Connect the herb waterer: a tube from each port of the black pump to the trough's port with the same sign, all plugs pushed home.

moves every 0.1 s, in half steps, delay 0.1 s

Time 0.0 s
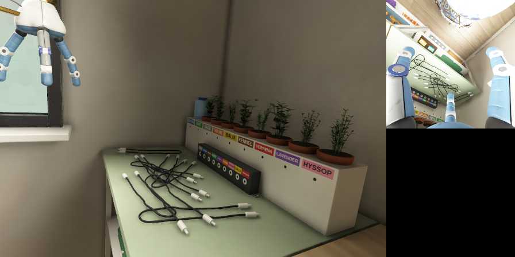C510 R421502371500600500438500579142t500418647i571541647m429541647e371419310

hold
B502502499
B508508496
B516515492
B524523487
B531529484
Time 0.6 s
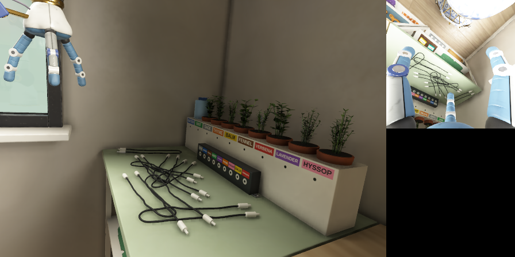C510 R423502377500600500440500580142t500418647i571541647m429541647e372419315

B536535481
B540539479
B544541477
B546543476
B546543476
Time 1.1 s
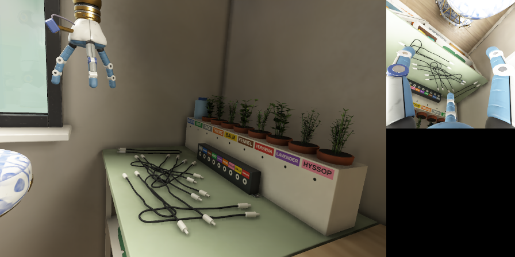C510 R434502401500600500446500584142t500418647i571541647m429541647e377419342

B545542477
B543540478
B538537480
B533532483
B527525486
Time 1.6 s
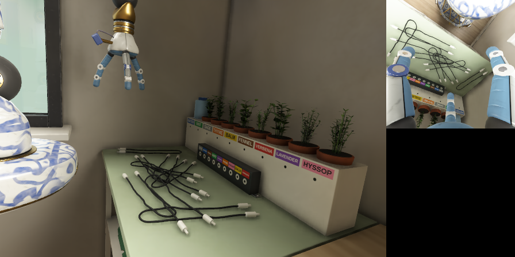C510 R448502427500600499454500589142t500418647i571541647m429541647e387419373

B520518489
B512512493
hold
hold
hold
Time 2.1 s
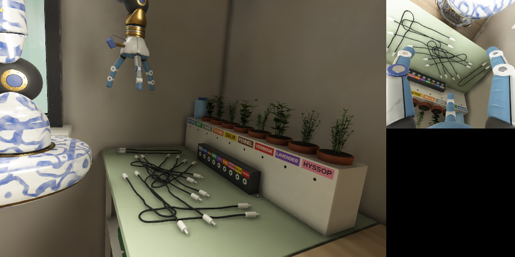C510 R453502434500600499456501590142t500418647i571541647m429541647e391419385

hold
Rt500501500i499499500m501499500
Rt500506500i492495501m508495501
Rt500525506i476486506m524486506
Rt500543506i471483505m529483505
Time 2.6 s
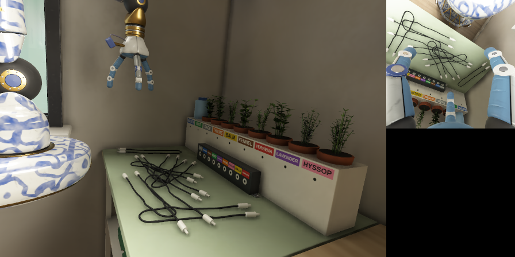C510 R452502434500600500456500590141t500420647i568539647m432539647e391419385

Rt500539503i471483502m529483502
Rt500526499i473485498m527485498
Rt500515496i479488496m521488496
Rt500512494i486492495m514492495
hold
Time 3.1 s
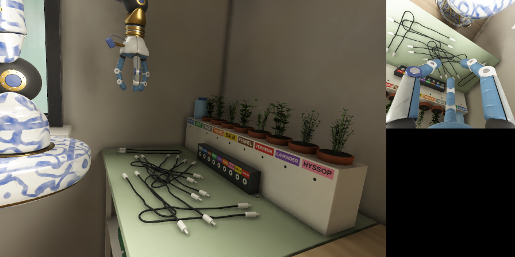C510 R452502434500600500456500590040t500471650i524514649m476514649e391419385

Rt500504498
hold
hold
R510486502501504504500t500503499i497498499m503498499
R523478507502512511500t500510496i488493495m512493495
R545504519503532517500t500504499i497498499m503498499
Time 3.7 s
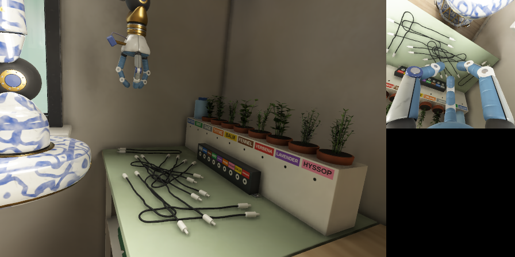C510 R453501434499600500457499590028t500478647i519511646m481511646e392419385

R565536534504552521500t500498501i502501501m498501501
R572560539506564522500i505503503m495503503
R566570538508570520500
R560574537511572518500
R558574538513574515500
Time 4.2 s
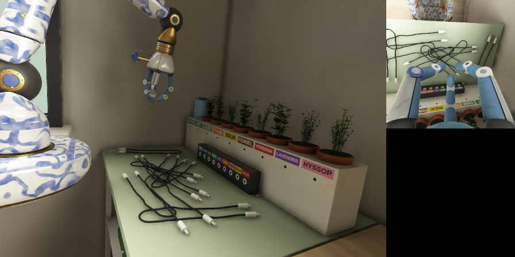C510 R470513444481598511512491599025t500480646i518510647m482510647e413423399

R558574538514576511500
R556574538514576509500
R556576538515576507500
R555578540517574506500
R554580544516570503500
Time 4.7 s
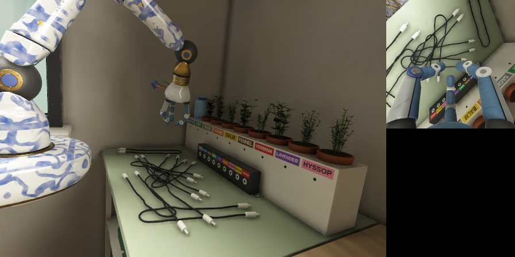C510 R486534455487593535574486565025t500479646i518510647m482510647e429430406

R554584546514564501500
R554588548513558498500
R550590545509550496500
R539582541505536495500
R528570534503524496500
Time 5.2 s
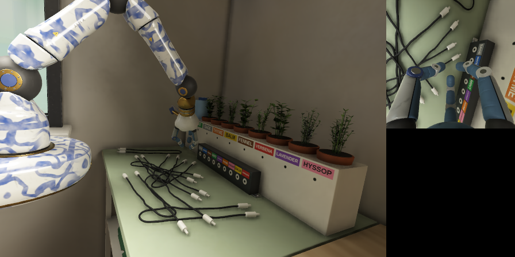C510 R501558468509589545597482517025t500479646i518510647m482510647e443441414

R516550524503516496500
R507530514503510496500e515518505
R501512506e508508502
R500502502e502502498
Re500500498
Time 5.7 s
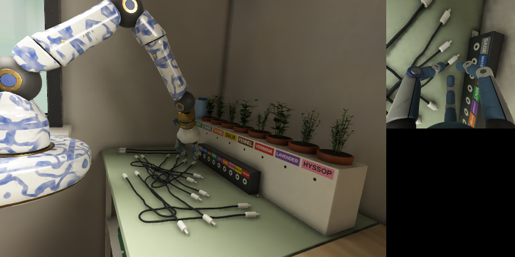C510 R504568472515588546598480507025t500479646i518510647m482510647e450449418

hold
hold
R502510502
R505522507502498498500
R506536509
R508542510
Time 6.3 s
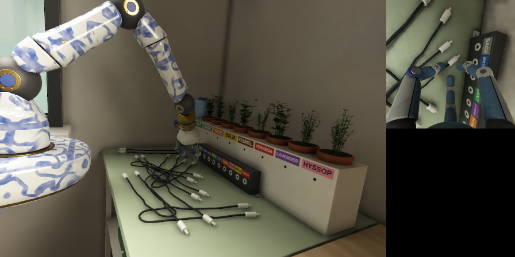C510 R504570473515587546598479507025t500479646i518510647m482510647e452451417

R506534509
R503522505
R502508502
R500502502
hold
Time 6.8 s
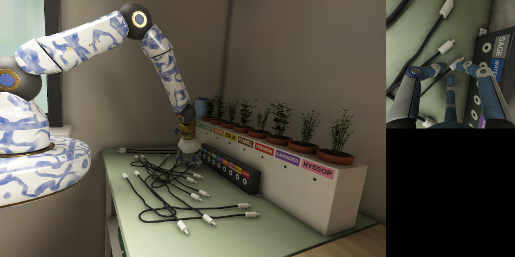C510 R506578475515587547597479508025t500479646i518510647m483510646e457457417

Rm498500500
Rt500509500i510506500m499500500
Rt500516498i513508500m513492498
Rm515490497
hold
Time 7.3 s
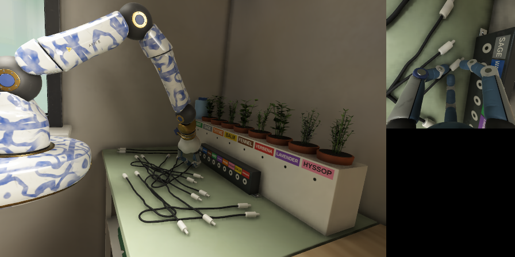C510 R505578475515587547597479508020t500491646i527516647m489507646e457457417

hold
hold
hold
hold
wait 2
R500484500498504498500
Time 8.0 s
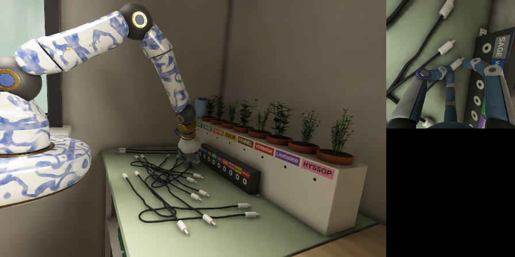C510 R506578475515587547597479508019t500492646i531518647m492504646e457457417

R498468500497512495500
R495460497495532495500
R491458492493554494500
R493468486495568495500
R495482483499572494500
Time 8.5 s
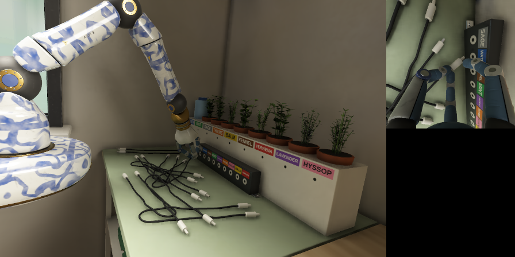C510 R505569474532588536594474479019t500493646i531518647m492504646e448449421

R500498478504558491500e519496467
R504508478508542489500e548512444
R513510486513524488500
R511512496513508488500
R514510503510502492500
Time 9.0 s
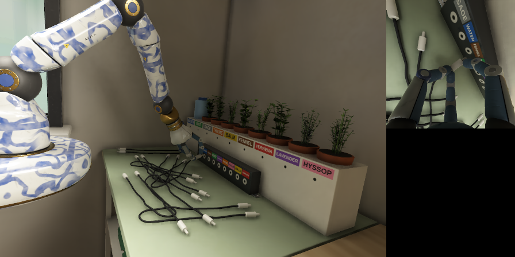C510 R507569469552582525576470442018t500493646i531518647m493504646e451449415

R512510502505500495500
R505506503503500496500
hold
hold
hold
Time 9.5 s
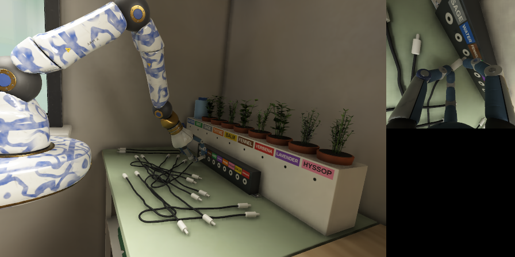C510 R509571470555579528574470440018t500493646i531518647m493504646e456453411

hold
R504506501
R508510502
R511514504
R515516505
R517512508
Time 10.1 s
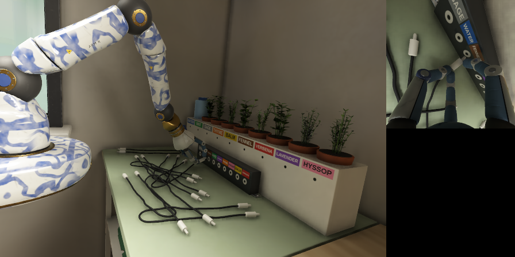C510 R510573470555579528574469440018t500493646i531518647m493504646e457455412

R517502508
R511490508
R505482507500500498500
R500484502505500487500
R498490498511500476500
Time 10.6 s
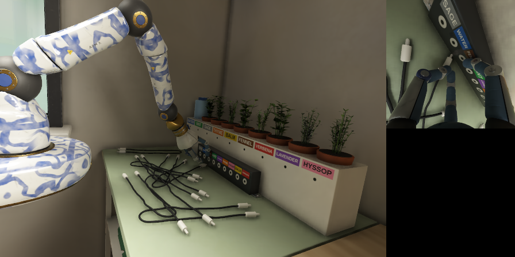C510 R514572472557577529574468440017t500493645i531518647m495504645e457456414

R500496498509500484500
R500498502503500495500
hold
hold
Rt500497500i495497500m498500499
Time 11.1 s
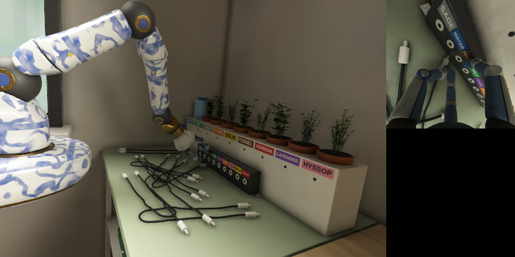C510 R514571472564570532571464439017t500493646i531518647m495504645e460458410

R498498500t500486501i487492500m487506501
R496498499
R495498497
R489494494497496505500
R484490491495490513500
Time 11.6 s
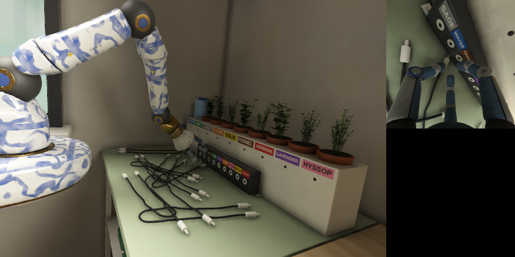C510 R513571472563571532571464439025t500479647i519511647m483510646e460458410

R484488487492474521500
R489490485489460524500
R494500491487460522500
R501510496488468520500
R504512503491480514500
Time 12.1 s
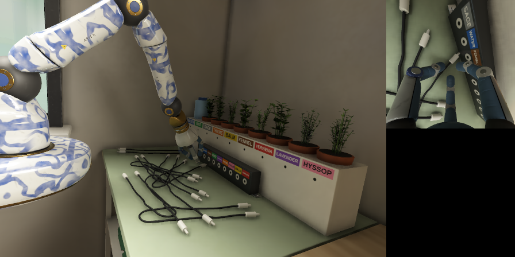C510 R509570469539584538590475464025t500479647i518510647m482510646e456451407

R504510503494492509500
R502506502
hold
hold
hold
hold
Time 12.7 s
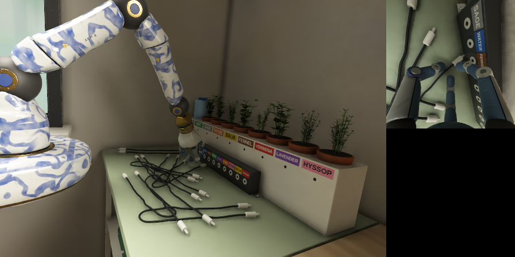C510 R509572469531587537593479471025t500479647i518510647m482510646e454451412

R506506501
R511514504500498502500
R515522507
R517526508
R513522505
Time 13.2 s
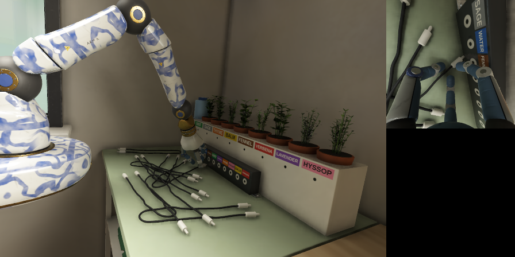C510 R512576471530588537594480472025t500479647i518510647m482510646e456454414

R507514504
R502508502
hold
hold
Rt500509501i510506500m509494501
Rt500521497i513508500m514491498
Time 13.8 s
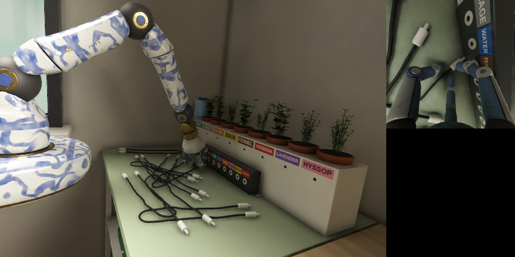C510 R513578471530588537594480472024t500480646i518510647m484510645e458458414

Rt500518498m511492498
Rt500513497m508494497
Rt500511497m508493497
Rt500513496m510492496
Rt500513495m510491496
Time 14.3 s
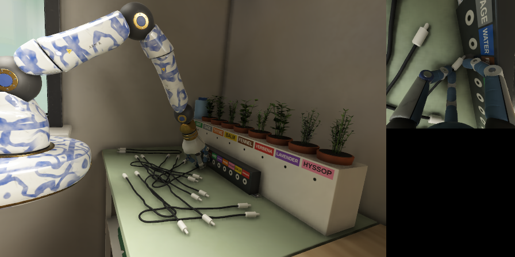C510 R513578471530588537594480472018t500495647i530518647m493508647e458458414

Rt500513494
Rt500512494
hold
hold
R498498500500510498500
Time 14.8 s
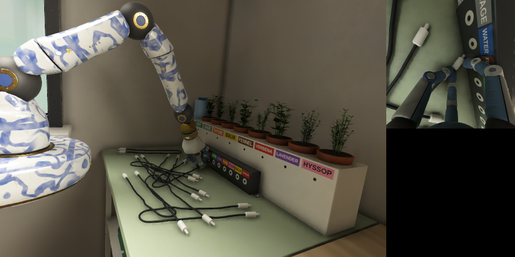C510 R513578471530588537594480472017t500498648i531518647m493509648e458458414

R495492497503522495500
R487484493504540489500m511490495
R481478492505552485500
R481478494503550484500
R485480495502542488500m510491494
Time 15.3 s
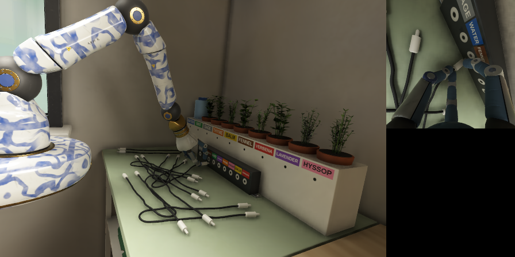C510 R511574470549583528578473443016t500497648i531518647m494508649e454454417

R489484496502530492500
R492490498499518494500
hold
hold
R500500498500502500500
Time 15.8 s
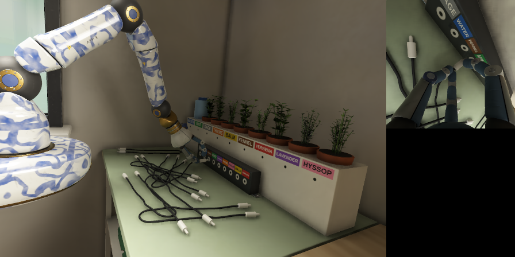C510 R509571469559579518563469429016t500497648i531518647m494508649e448451423

hold
hold
R500500502500494500500
R501500506500486500500
R502500509500480500500
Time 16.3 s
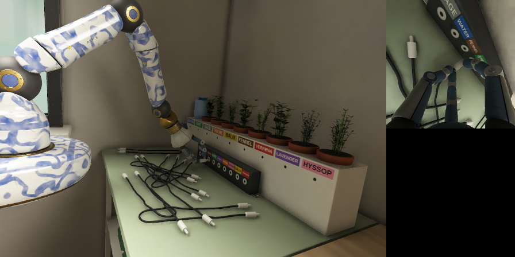C510 R509571469558579520565469430016t500497648i531518647m494508649e449451423

R502500511500474500500
R500500508500478500500
R499502506502486500500
hold
hold
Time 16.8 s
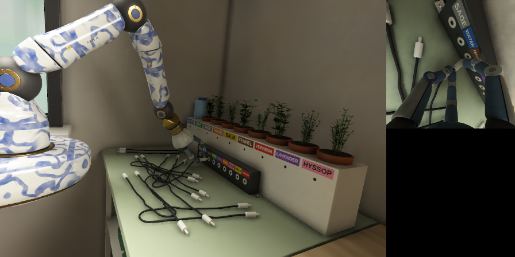C510 R509572472554579529576470443016t500497648i531518647m494508649e452452418

R500498500
hold
hold
hold
R507500504
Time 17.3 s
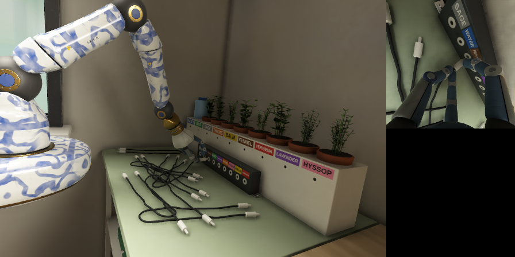C510 R509572472554579530576470443016t500497648i531518647m494508649e452452417

R513502507
R513500509
R509498506500500498500
R506498499505500487500
R507498497511500478500
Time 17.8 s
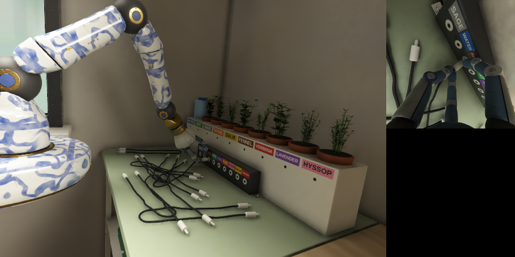C510 R511572473555578530576469443017t500497648i531518647m494508649e453453419

R506498499514500472500
R504498503514500472500
R503498505509500484500
R505498503506500493500
hold
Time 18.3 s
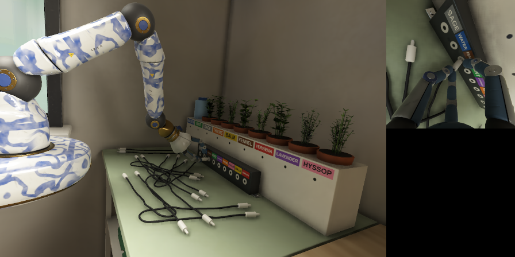C510 R511572473568564537570461440016t500497648i531518647m494508649e459459413

hold
hold
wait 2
Ri484490500
hold
hold
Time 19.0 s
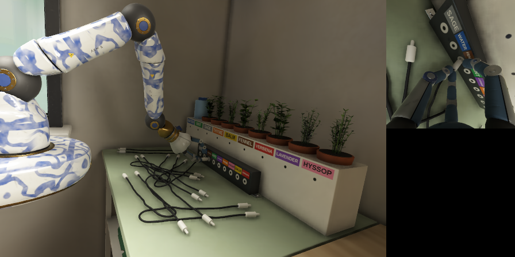C510 R511572473568563537569461440014t500497648i528516647m494508649e460459413

hold
hold
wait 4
R510498502
R512498502
R519496506
